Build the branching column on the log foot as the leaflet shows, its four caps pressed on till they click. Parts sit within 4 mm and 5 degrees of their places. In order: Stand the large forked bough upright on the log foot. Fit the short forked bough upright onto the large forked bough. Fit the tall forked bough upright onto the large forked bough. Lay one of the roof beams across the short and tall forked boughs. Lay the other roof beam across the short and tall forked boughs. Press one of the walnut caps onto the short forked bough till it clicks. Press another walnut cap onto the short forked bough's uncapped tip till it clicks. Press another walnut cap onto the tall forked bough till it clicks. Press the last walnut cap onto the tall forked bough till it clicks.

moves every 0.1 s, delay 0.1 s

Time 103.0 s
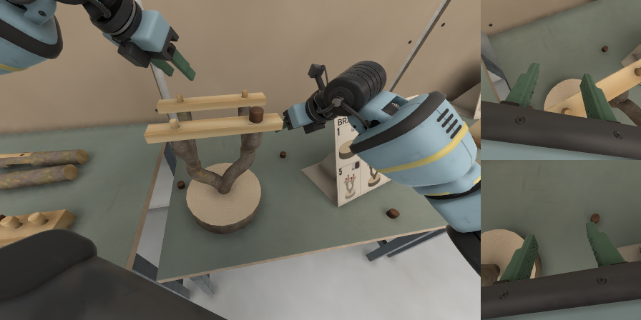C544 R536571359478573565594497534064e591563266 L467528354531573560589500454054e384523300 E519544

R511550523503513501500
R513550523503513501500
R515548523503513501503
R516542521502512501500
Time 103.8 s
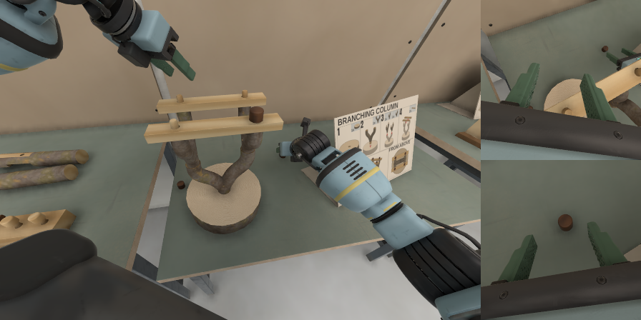C545 R549608377500568574600499501067e580576266 L467528354531573560589500454054e384523300 E519544

hold
R500499500
hold
E501500
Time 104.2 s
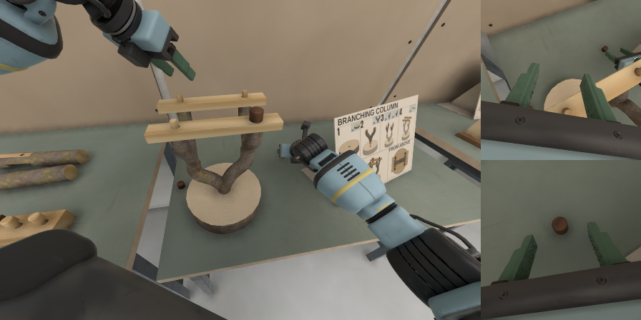C544 R550609378501567574600499499067e580576266 L467528354531573560589500454054e384523300 E519544

E514497
E532494
E542492
E535493
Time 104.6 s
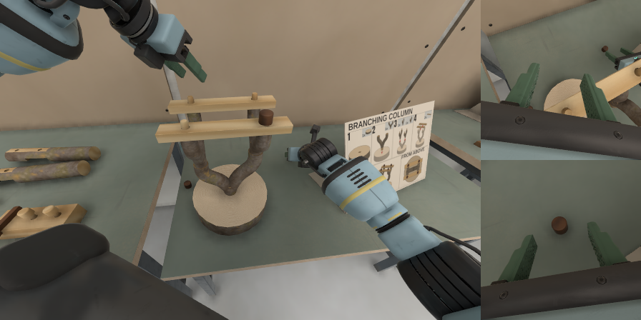C543 R564610372509567573599499489067e583577258 L479529356537573557584500445054e391523311 E525543

hold
hold
hold
hold
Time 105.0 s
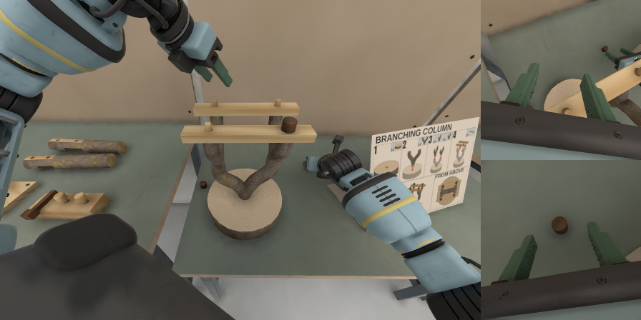C543 R574610367514567573598499482067e585577252 L488529357541573554579500439054e397523318 E529542

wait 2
R500508511500500500482
R501516521500500501473
R501520521
R501520515501500500500
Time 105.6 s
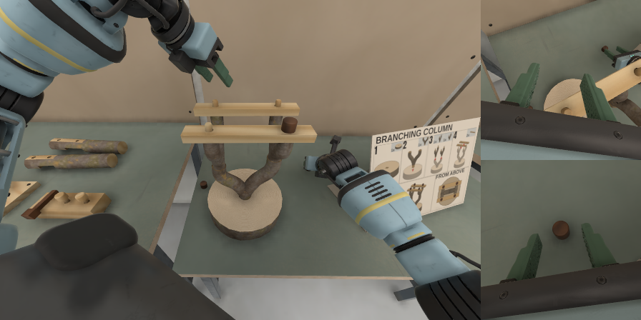C543 R575615372513567573598500482040e576575257 L488529357541573554579500439054e397523318 E529542

R500519509
R500517504
R500510502
hold
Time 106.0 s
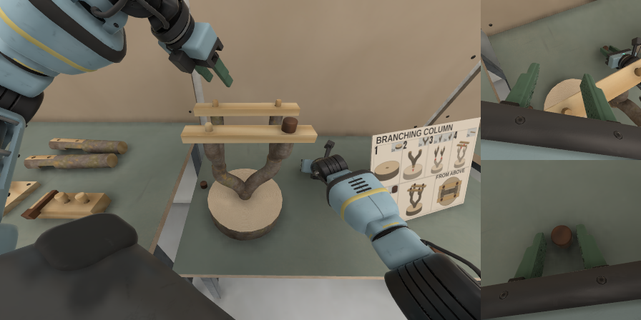C543 R575622376513567573598500482040e570574259 L488529357541573554579500439054e397523318 E529542

R501500500
R501500500500500500460
hold
hold
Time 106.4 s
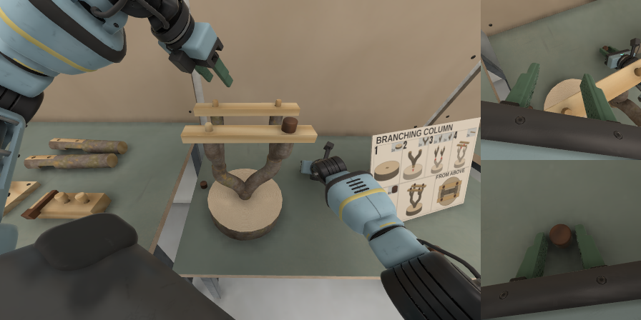C543 R575623376513567573598500482026e570574260 L488529357541573554579500439054e397523318 E529542

hold
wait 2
R498486499e511495499
R496470498500499500500
R490459495500495500500
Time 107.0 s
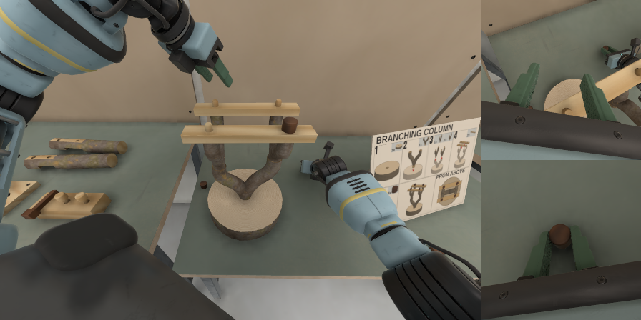C543 R574618376514566573598500482026e574572259 L488529357541573554579500439054e397523318 E529542

R482454491500492500500
R479450489499491500500
R479448489499490501500
R480447490500490501500
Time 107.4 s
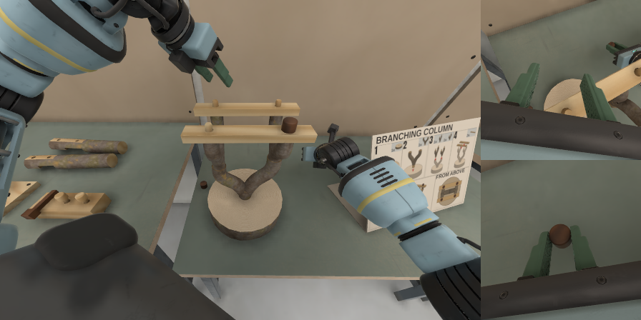C543 R567598372505567574600500493026e584567256 L488529357541573554579500439054e397523318 E529542

R482446490500490500500
R484445489500489500500
R486445489500489500500
R486445490499489500500
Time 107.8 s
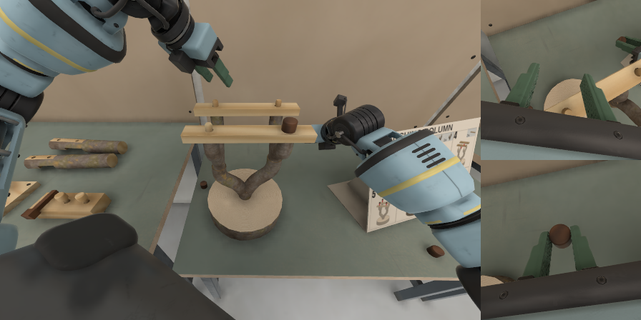C543 R559574367493567574600500509026e588557256 L488529357541573554579500439054e397523318 E529542

R484445490499489500500
R480447489500489501500
R476449487500490501500
R471452485500490500500
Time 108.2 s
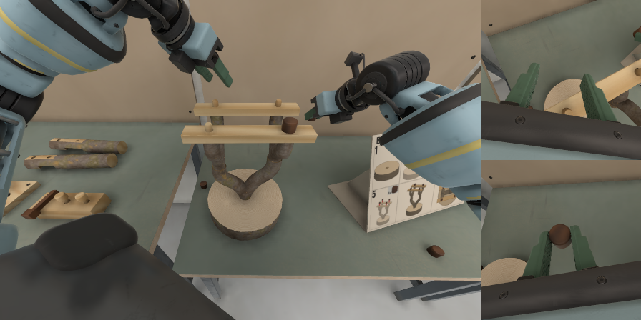C543 R551550362481567572597500526026e588545258 L488529357541573554579500439054e397523318 E529542

R466457482500489500500
R461465478500489500500
R459471474500490500500
R461479474500491500500
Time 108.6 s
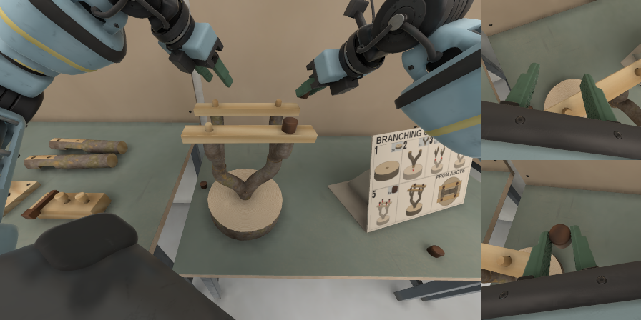C543 R536533353470567568591500541026e585537259 L488529357541573554579500439054e397523318 E529542

R465486476500492500500
R478498485499495500500
R490508493499497500500
R497510498
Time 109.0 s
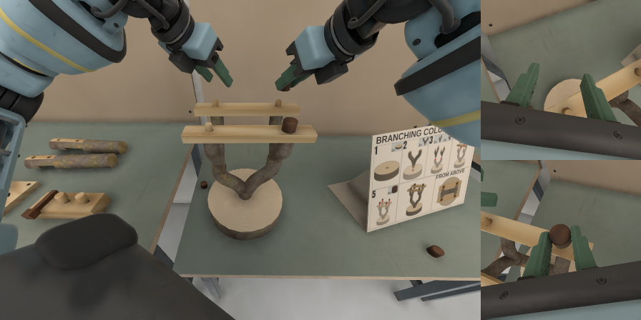C543 R523529344464567564587499549026e584537260 L488529357541573554579500439054e397523318 E529542

R499506499
hold
R500501500
hold
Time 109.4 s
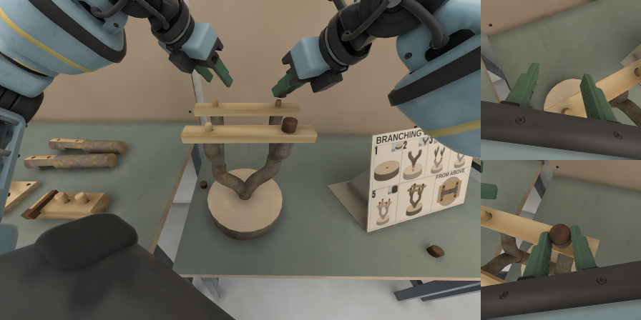C543 R523531344463567564587500550026e584538260 L488529357541573554579500439054e397523318 E529542

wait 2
R500501500
R499503501501499501500
R499505501
R499505501
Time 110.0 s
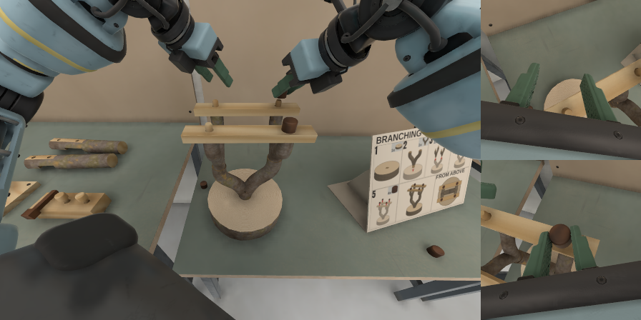C543 R523532344462567564586500551026e584539260 L488529357541573554579500439054e397523318 E529542

R499505501
R499506500
R500506500
R501505500
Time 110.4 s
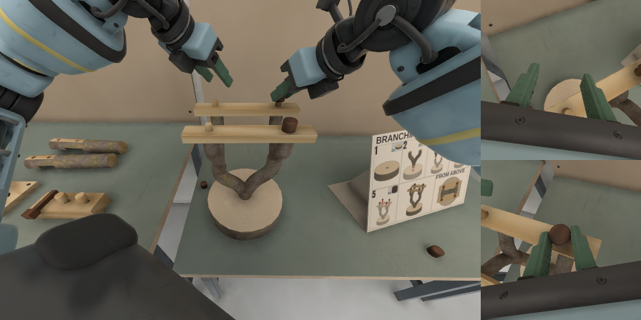C543 R522535344462566564586500551026e585541260 L488529357541573554579500439054e397523318 E529542

R500505500
R500505500
R500505500
R500504500
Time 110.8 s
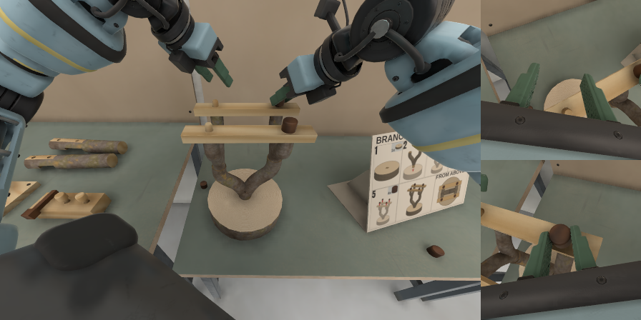C543 R522537344462566564586500551026e585542259 L488529357541573554579500439054e397523318 E529542

R500504500
R500506500
R500507500
R500508500
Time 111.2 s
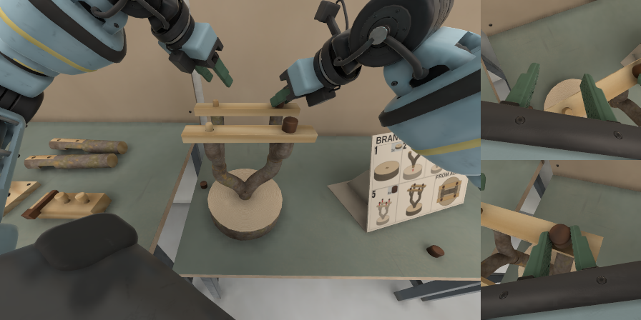C543 R522537345462565565586500550026e586543259 L488529357541573554579500439054e397523318 E529542

R499509500
R499511500
R499500500499500500500
R499500500
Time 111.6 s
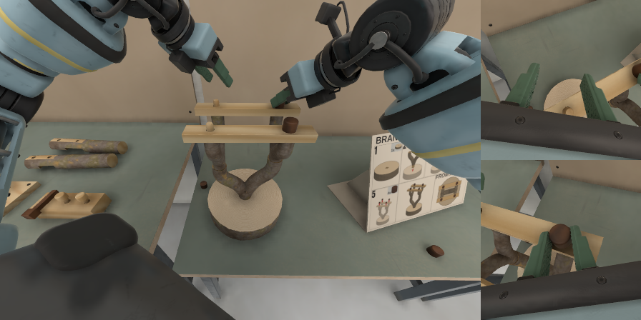C542 R523537345462565566586500550026e586543259 L488529357541573554579500439054e397524319 E529542

hold
hold
hold
hold
R499501500499499500518
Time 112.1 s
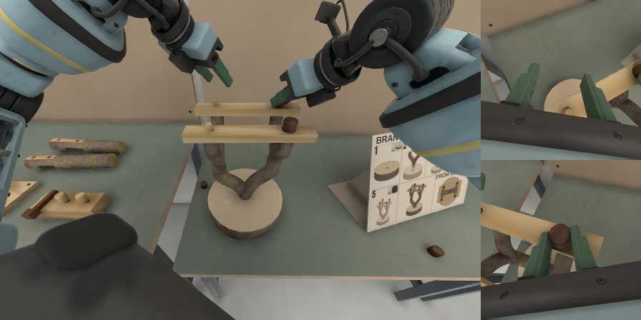C543 R522537345462565565586500550026e586543259 L488529357541573554579500439054e397523318 E529542

hold
R500500500499500500500
hold
R502494497
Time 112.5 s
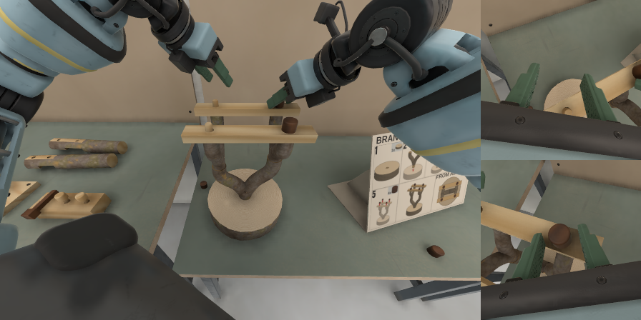C543 R522538344462566564586500551044e585543259 L488529357541573554579500439054e397523318 E529542

R506482492
R517481487500503500503
R534497484500507500500
R547514484500509500500
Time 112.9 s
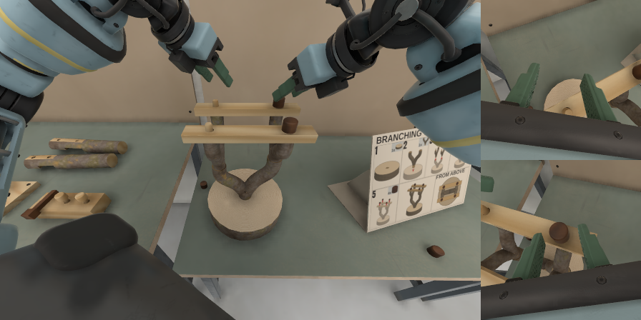C543 R528532340464566566588500548047e592541256 L488529357541573554579500439054e397523318 E529542

R551523484500511500500
R550527482499511499505
R548530480499511499500
R547531479500511500500
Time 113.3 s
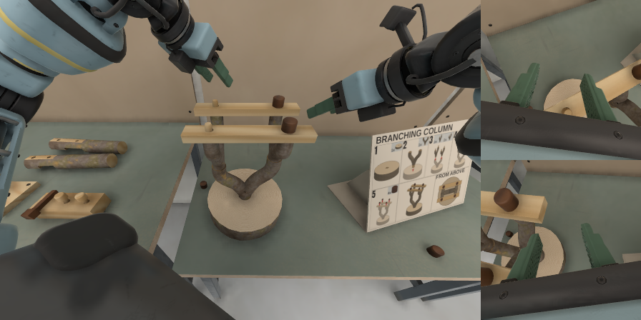C543 R550542332476567570594500533052e606550243 L488529357541573554579500439054e397523318 E529542

R546532478500511500500
R545533477499512500505
R544533476499512500500
R543534476499511500500
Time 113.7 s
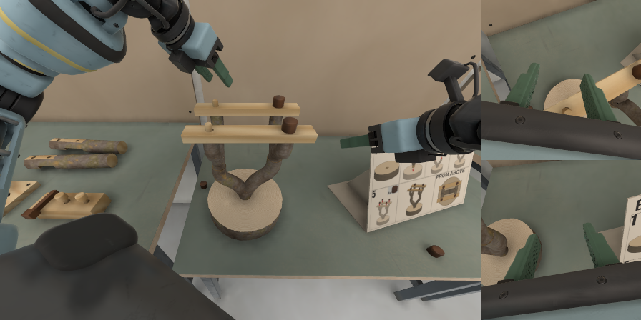C543 R570556322488567574599500516057e617560226 L488529357541573554579500439054e397523318 E529542

R543535476499511500500
R543535475500511499505
R543534475500511499500
R543533474499511500500
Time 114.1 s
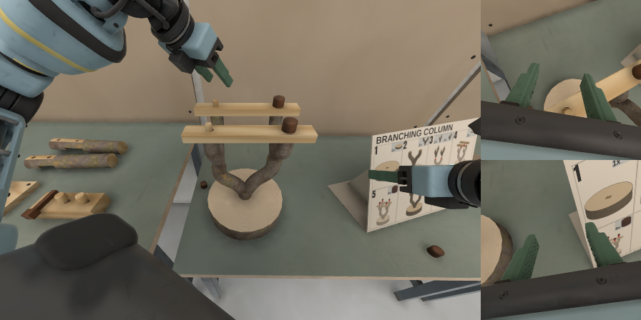C543 R589572311501567574600500499062e623568207 L488529357541573554579500439054e397523318 E529542

R543534474499511500500
R542535474500511500504
R543534474500512500500e504500458
R543534474500512499500e502497461
